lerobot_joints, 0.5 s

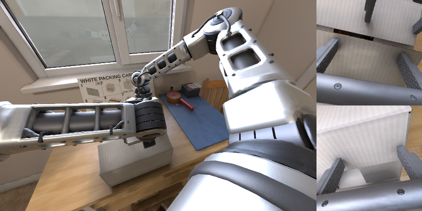R joints -56 137 35 102 -48 69 53, 369 -240 139, -35 14 -93, -37 -93 0, 90. L joints 97 -16 -97 100 67 -82 98, 317 -178 172, 44 -17 -88, -37 -93 0, 100. Torso joints 379. Base. Head -42 38. Camera 103 -57 505, 59 -53 -61, -67 -74 0
{"right_j1.pos": -56.4, "right_j2.pos": 136.9, "right_j3.pos": 34.7, "right_j4.pos": 102.5, "right_j5.pos": -48.3, "right_j6.pos": 68.7, "right_j7.pos": 53.1, "right_grip.pos": 82, "left_j1.pos": 97.3, "left_j2.pos": -15.7, "left_j3.pos": -97.4, "left_j4.pos": 100.5, "left_j5.pos": 67.2, "left_j6.pos": -82.5, "left_j7.pos": 98.1, "left_grip.pos": 91, "t1.pos": 379.1, "forward.pos": 0.0, "left.pos": 0.0, "turn_left.pos": 0.0, "pan.pos": -41.9, "tilt.pos": 38.0}

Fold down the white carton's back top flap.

{"right_j1.pos": -56.9, "right_j2.pos": 136.8, "right_j3.pos": 34.4, "right_j4.pos": 102.3, "right_j5.pos": -48.7, "right_j6.pos": 68.2, "right_j7.pos": 52.8, "right_grip.pos": 82, "left_j1.pos": 98.8, "left_j2.pos": -6.8, "left_j3.pos": -110.2, "left_j4.pos": 110.7, "left_j5.pos": 43.1, "left_j6.pos": -58.9, "left_j7.pos": 92.0, "left_grip.pos": 91, "t1.pos": 380.5, "forward.pos": 0.0, "left.pos": 0.0, "turn_left.pos": 0.0, "pan.pos": -41.9, "tilt.pos": 38.0}
